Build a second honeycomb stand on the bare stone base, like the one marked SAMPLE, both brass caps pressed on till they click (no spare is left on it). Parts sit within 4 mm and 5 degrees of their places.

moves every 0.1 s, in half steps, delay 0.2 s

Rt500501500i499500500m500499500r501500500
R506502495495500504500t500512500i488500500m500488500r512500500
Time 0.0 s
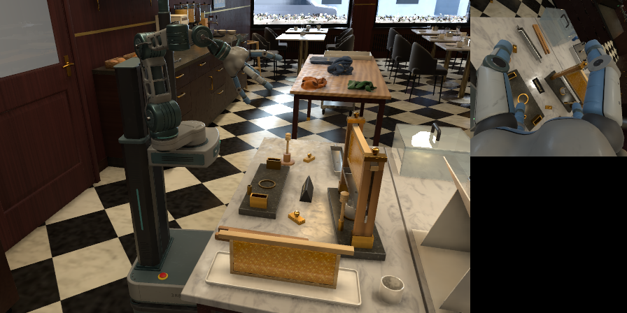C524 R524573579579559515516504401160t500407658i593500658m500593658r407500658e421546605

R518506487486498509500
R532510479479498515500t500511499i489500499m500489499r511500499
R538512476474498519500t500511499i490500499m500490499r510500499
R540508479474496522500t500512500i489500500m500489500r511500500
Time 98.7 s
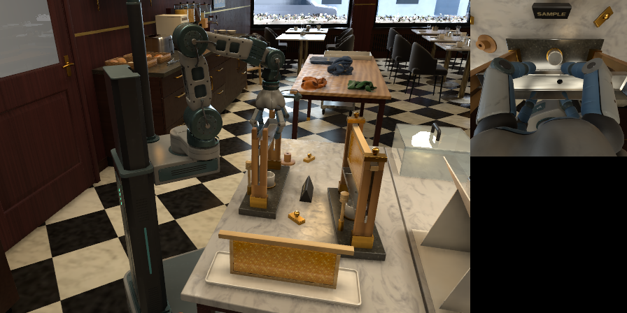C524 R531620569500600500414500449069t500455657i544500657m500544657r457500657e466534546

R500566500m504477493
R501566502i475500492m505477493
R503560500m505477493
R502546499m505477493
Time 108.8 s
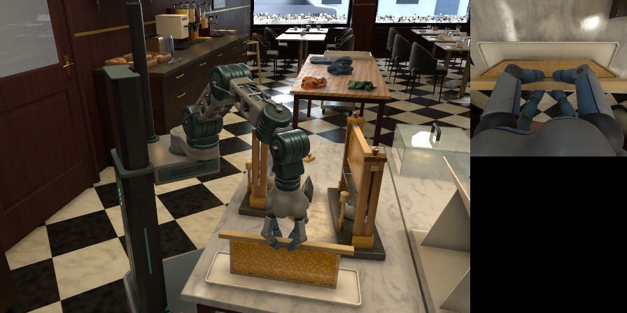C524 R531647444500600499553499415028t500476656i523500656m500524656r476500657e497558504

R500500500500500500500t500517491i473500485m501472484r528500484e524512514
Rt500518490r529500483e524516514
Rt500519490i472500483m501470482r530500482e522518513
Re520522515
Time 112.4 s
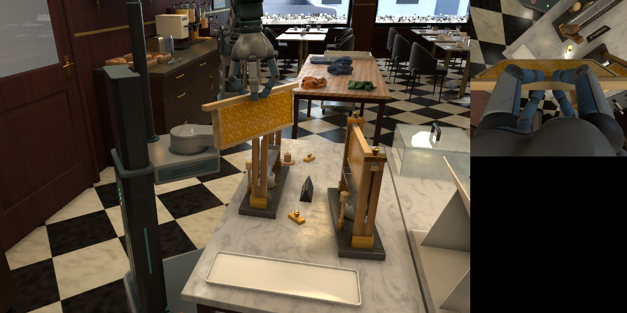C524 R513564501507600496600493495028t500477656i523500656m500524656r476500657e499536565

R509490610501470504500i471499483m502469481r531499481
R517490608502472506500i472499483m502469481r531499481
R526488606502472506500i472499484m502469481r531499482
R535486604502472506500i472499484m502469481r531499482
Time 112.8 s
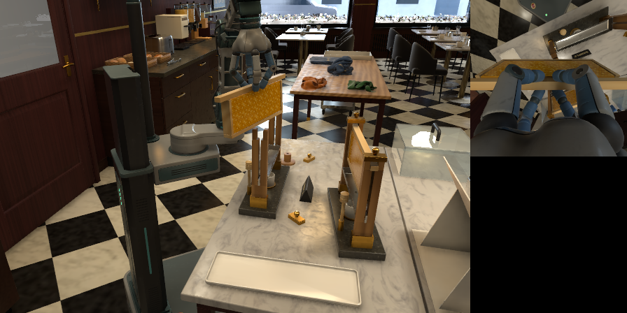C524 R514564524506600498598494517028t500477656i523500656m500524656r476500657e496534587

R545484601502474506500i472499484m502469481r531499482
R551484598501476504500i472499484m502469481r531499482
R554486593503478503500i472499484m502469481r531499482
R545498579501482502500i472499484m502469481r531499482
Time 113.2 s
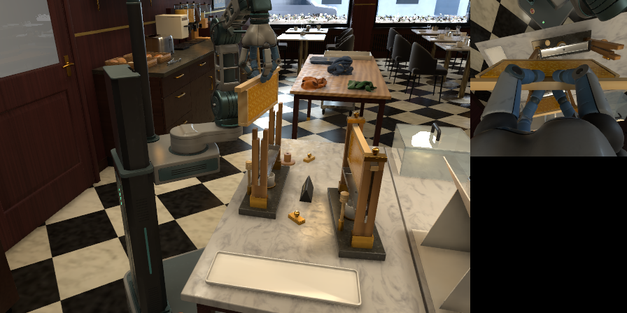C524 R521562546502600500593498536028t500477656i523500656m500524656r476500657e491534602

R530524548500486500500i472499484m502469481r531499482
R514532523i472499484m502469481r531499482
R504518507502498499500i472499484m502469481r531499482
Ri472499484m503469481r531499482
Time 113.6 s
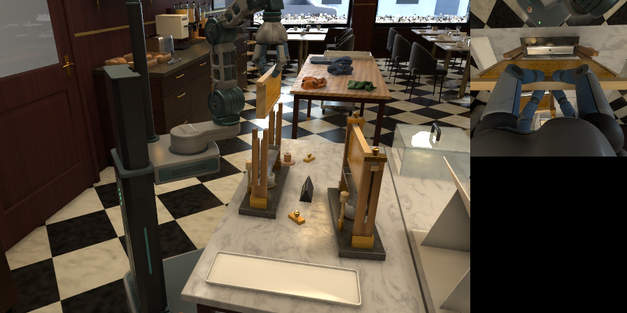C524 R530564562500600500587500549028t500477656i523500656m500524656r476500657e487534608

Ri472499484m503469481r531499482
Ri472499484m503469481r531499482
Ri472499484m503469481r531499482
R497502500i472499484m503469481r531499482
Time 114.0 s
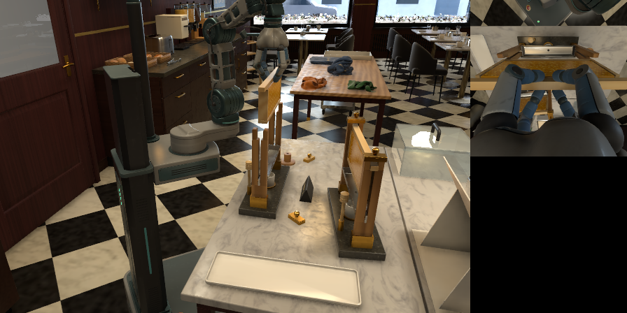C524 R531567563500600500587500550028t500477656i523500656m500524656r476500657e486534610

R494510499500498500500i472499484m503469481r531499482
R493516501i472499484m503469481r531499482
R496518501i472499484m503469481r531499482
R498522501i472499484m503469481r531499482
R500528500i472499484m503469481r531499482
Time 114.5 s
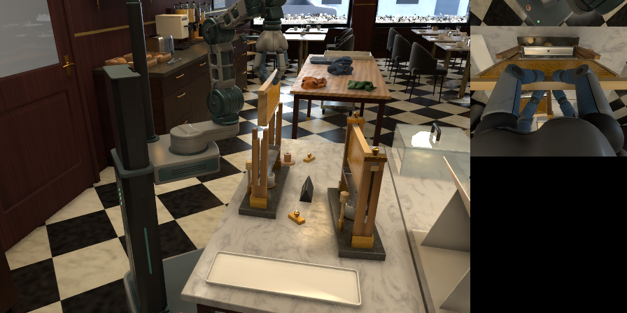C524 R530570563500600500586500550028t500477656i523500656m500524656r476500657e485534611

R499542498i472499484m503469481r531499482
R499554498i472499484m503469481r531499482
R498560501i472499484m503469481r531499482
R498562501i472499484m503469481r531499482
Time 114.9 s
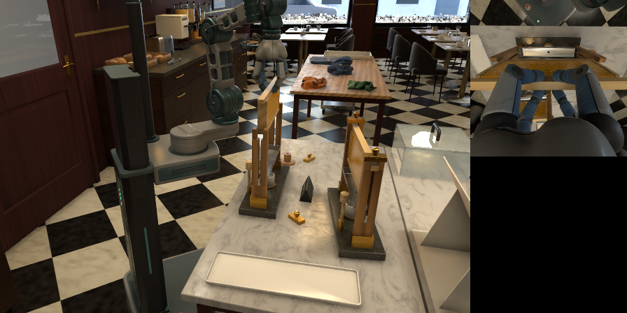C524 R530578563500600500586500550028t500477656i523500656m500524656r476500657e483534613

R498554501i472499484m503469481r531499482
R500542500i472499484m503469481r531499482
R500524500i472499484m503469481r531499482
R500504500500500500500i472499484m503469481r531499482
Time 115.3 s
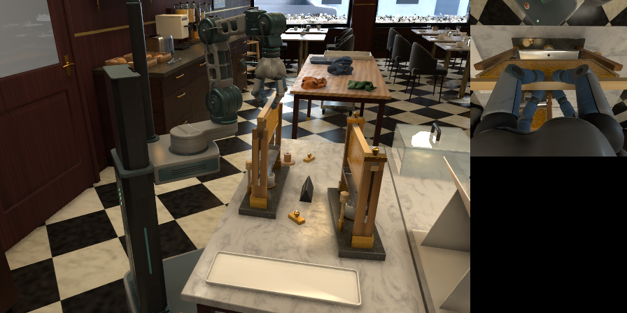C524 R530592563500600500586500551028t500477656i523500656m500524656r476500657e481535616

Ri472499484m503469481r531499482
Ri472499484m503469481r531499482
Ri472499484m503469481r531499482
R497496500i472499484m503469481r530499482
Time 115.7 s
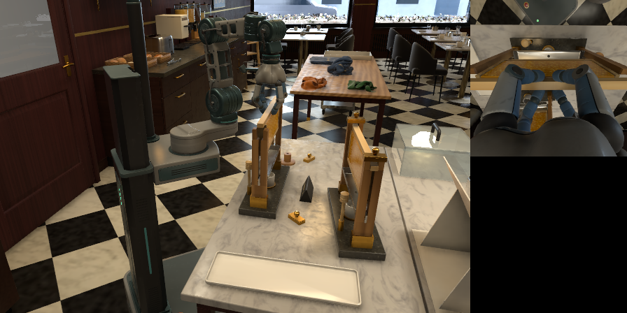C524 R530595563500600500586500550028t500477656i523500656m500524656r476500657e481535616

R497498500i472498484m503469481r530499482
R498502501500502500500i472498484m503469481r530499482
R498504501i472498484m503469481r530498482
R498506501i472498484m503469481r530498482
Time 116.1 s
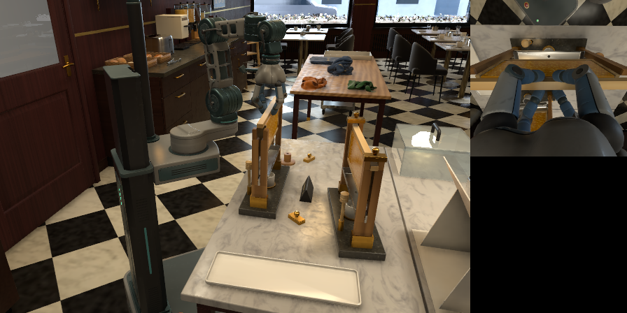C524 R530596563500600500586500550028t500477656i523500656m500524656r476500657e481535616

R499504498i472498484m503469481r530498482
R499504498t501520490i472498484m503469481r530498482
R500506500i471498484m503469481r530498482
R498506501i471498483m503469480r530498482
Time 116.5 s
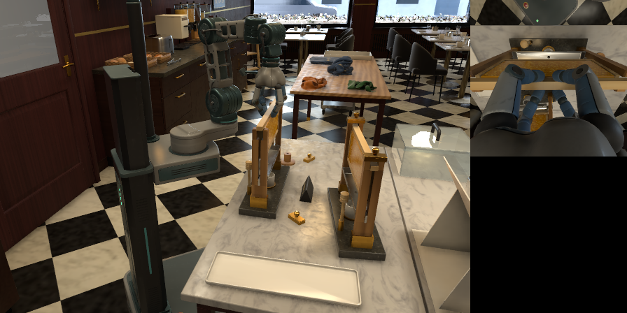C524 R530598563500600500587500550028t500477656i523500656m500524656r476500657e481535616

R498506501i471498483m503469480r530498482
R500504500i471498483m503469480r530498482
R500506500i471498483m503469480r530498482
R500506500i471498483m503469480r530498482
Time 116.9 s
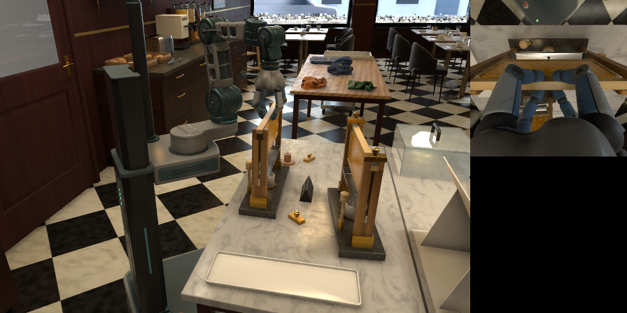C524 R530601564500600500587500550028t500477656i523500656m500524656r476500657e481535616

R497506500t501520489i471498483m503469480r530498482
R497504500t501520489i471498483m503469480r530498482
R498504501t501520489i471498483m503469480r530498482
R500506500t501520489i472498483m503469480r530498482
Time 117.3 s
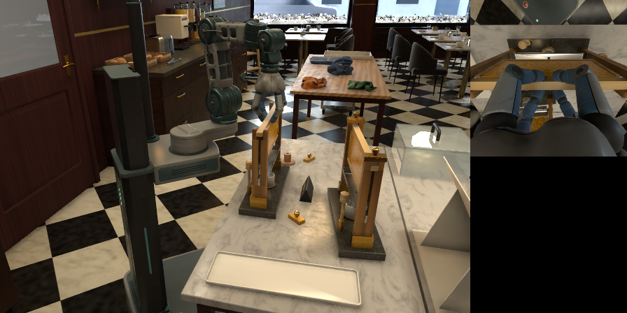C524 R530603563500600500587500550028t500477656i523500656m500524656r476500657e481535616

R500506500t501520489i472498483m503469480r530498482
R500506500t501520489i471498483m503469480r530498482
R498506501t501520489i471498483m503469480r530498482
R500504500t501520489i473498484m503469480r530498482
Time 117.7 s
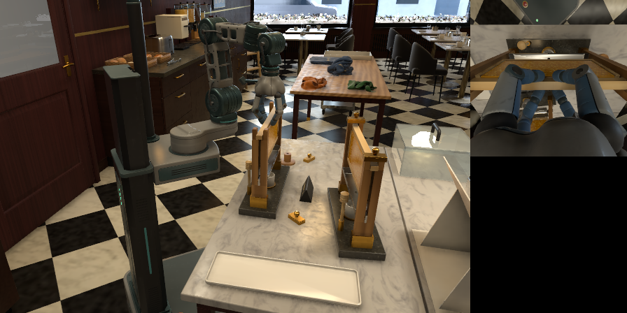C524 R530606563500600500587500550028t500477656i523500656m500524656r476500657e481535616

R500494500t501520489i473498484m503469480r530498482
Rt501519490i473498485m503469481r530498483
Rt501520489i473498484m503469480r530498482
Rt501520489i473498484m503469480r530498482
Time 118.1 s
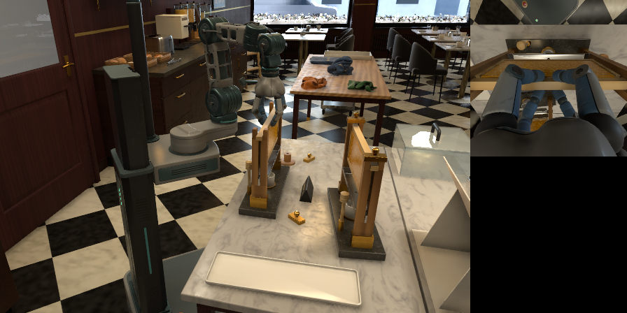C524 R530606563500600500587500550028t500477656i523500656m500524656r476500657e481535616

Rt501520489i472498484m504469480r530498482
Rt501520489i473498484m504469480r530498482
R500500500t500513494i481499491m503479489r520499490
Rt500503499i496500498m501495498r505500498
Rt500498500i502500500m500502500r498500500
Rt500496500i504500500m500504500r496500500
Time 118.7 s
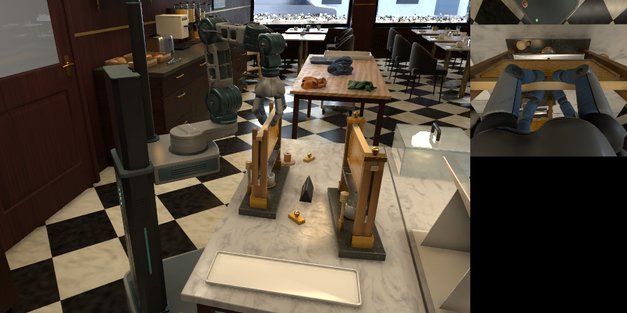C524 R530606564500600500587500550028t500477656i523500656m500524656r476500657e481535616

Rt500493500i508500500m500507500r492500500
Rt500491500i509500500m500509500r491500500
Rt500493501i508500501m500507501
Rt500497501i504500501
Rm500501501
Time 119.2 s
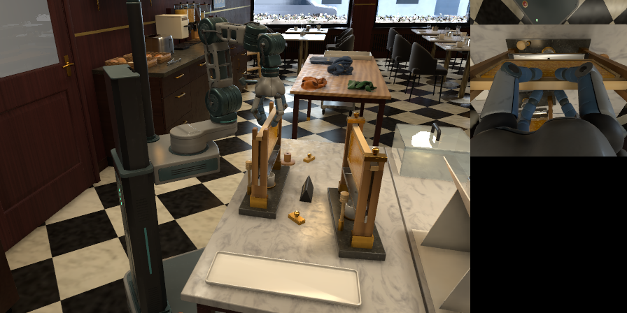C524 R530606564500600500587500550042t500469656i531500657m500531656r469500657e481535616

hold
hold
R508468501t500504501i495500500m500495500r504500501
R523442502499502498500
R556454505496506495500t500505500i495500500m500495500r504500500
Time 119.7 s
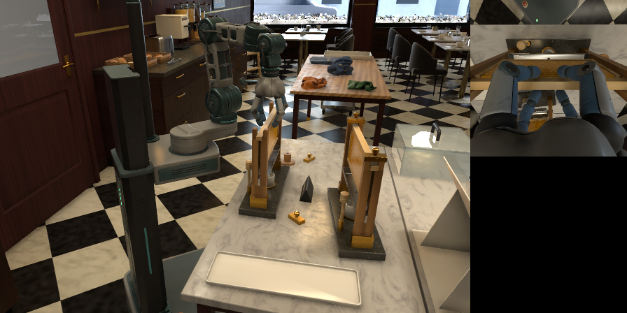C524 R530606564500600500587500550049t500466657i535500658m500534658r465500657e481535616

R590484508494508492500t500505500i495500500m500495500r505500500
R610504513490508485500t500504499i496500499m500496499r505500499
R610510520488510479500t500510496i486500494m500486494r515500494
R603508533488512476500t500503499i495500499m500495499r504500499
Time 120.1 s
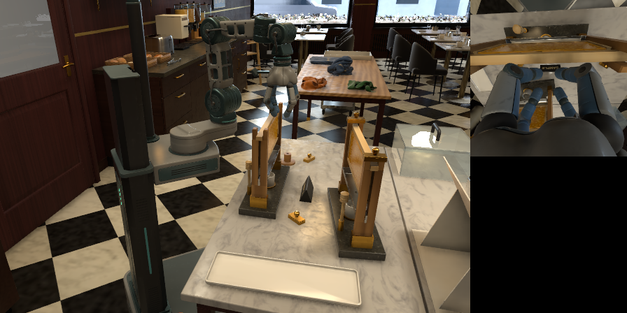C524 R544598565503600496589499546036t500472658i529500658m500528658r471500657e484534612

R599508547488512473500t500498501i502500501m500502501r499500501
R591506565493510472500i506500503
R581504578498510473500
R573502585503510479500m500502501
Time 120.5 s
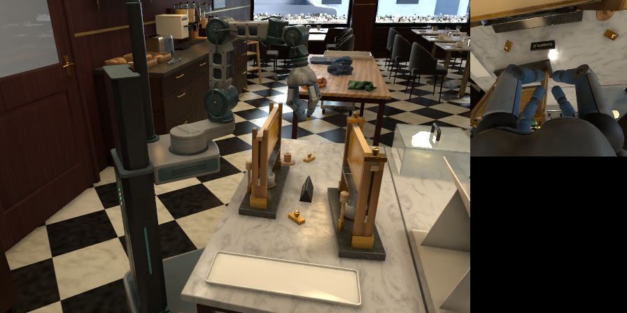C524 R566600572519597487591488539029t500475657i524500656m500523656r476500656e488534611

R567508590508510485500
R561520592512512490500
R550534594514512491500
R539550590513510494500
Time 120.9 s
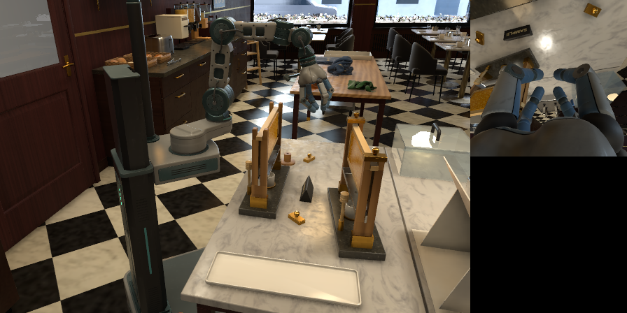C524 R581601590530595488592475531033t500474657i526500657m500526657r474500657e491534613

R525566586514510498500
R512580576515510506500
R500590568513510513500
R493594563511510519500
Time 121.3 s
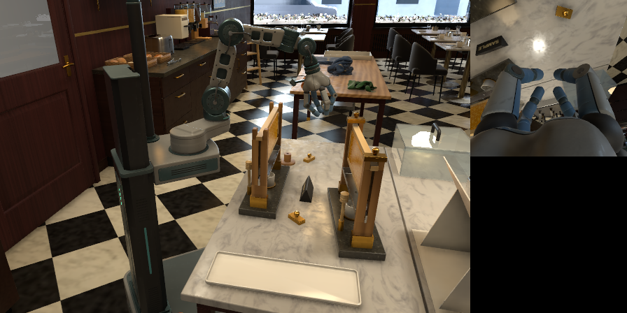C524 R588613609530595494593471521033t500474657i526500657m500526657r474500657e497536616

R492596562509512524500
R492594559506512526500
R491594557503510526500e567544524
R489594556502510522500e560548528
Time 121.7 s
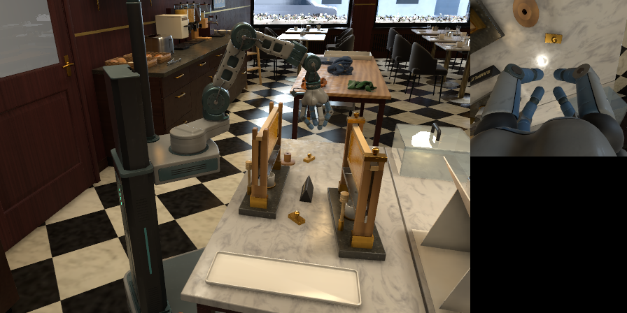C524 R587633622516599499598485511033t500474657i526500657m500526657r474500657e508540619

R491594552503508516500
R495582535502506509500
R497566515500504503500
R498538504
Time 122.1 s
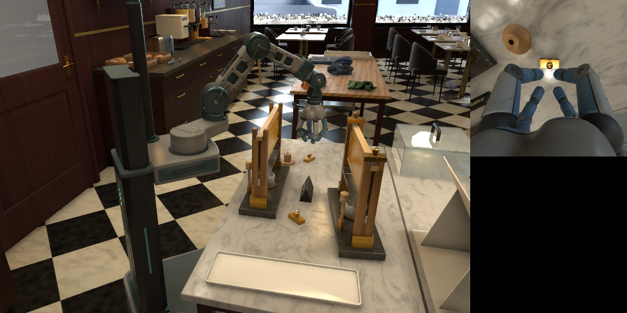C524 R584653634500600500600500504033t500474657i526500657m500526657r474500657e521550624

hold
hold
hold
hold
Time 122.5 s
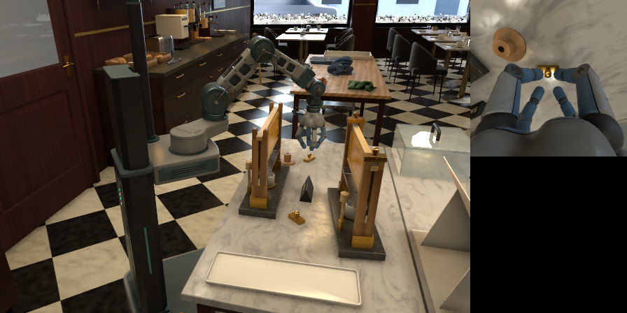C524 R584660635500600500600500503033t500474657i526500657m500526657r474500657e526554625

R500524500
R502548499
R502554499
R502542499
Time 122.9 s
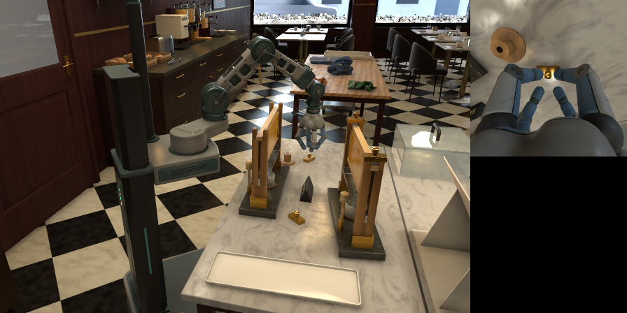C524 R584663635500600500600500503033t500474657i526500657m500526657r474500657e526554626

R499524498
hold
R500500500
hold
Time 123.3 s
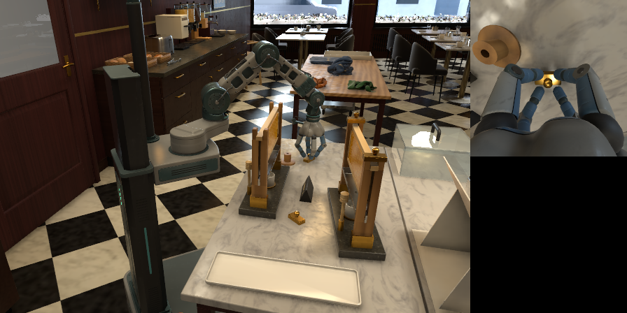C524 R584671634500600500600500503033t500474657i526500657m500526657r474500657e530558626

hold
Rt500505500i495500500m500495500r504500500
hold
Rt500505500i495500500m500495500
Rt500505500i495500500m500495500r504500500
Rt500505500i495500500m500495500r504500500
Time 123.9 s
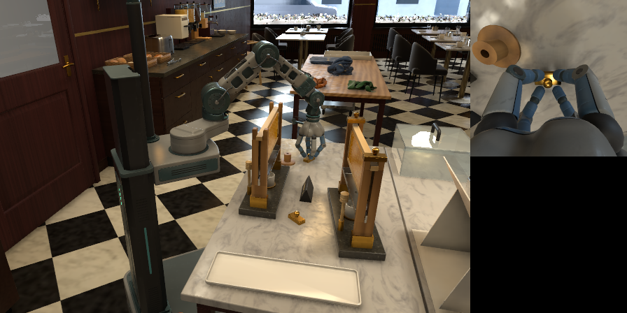C524 R584670634500600500600500503027t500477657i523500657m500523658r477500657e530558626

Rt500505500i495500500m500495500r504500501
Rt500500499i495500500m500495500r504500500
Rt500499500i495500500m500495500r505500500
Rt500501500i499500500m500499500r501500500
